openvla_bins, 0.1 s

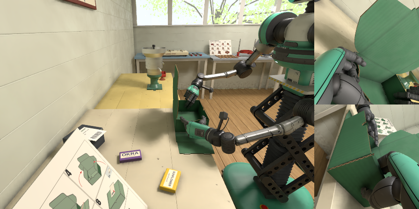R 181 9 1060, -53 85 5, -5 3 -100, 3, tips 12 41 122, 23 58 124, 3 60 127, -10 43 57, -22 41 51. L 164 65 842, 2 -34 94, 100 -1 -3, 61, tips 18 6 123, 16 -95 126, 6 -43 74, -10 -40 67, -22 -39 60. Base. Camera 470, -1 -92 -40

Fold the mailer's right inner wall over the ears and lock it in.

128 128 128 128 128 128 0 128 128 128 128 128 128 128 127 127 128 128 128 128 128 128 128 128 128 128 128 128 160 128 128 128 128 128 128 128 128 128 128 128 128 128 128 128 128 128 128
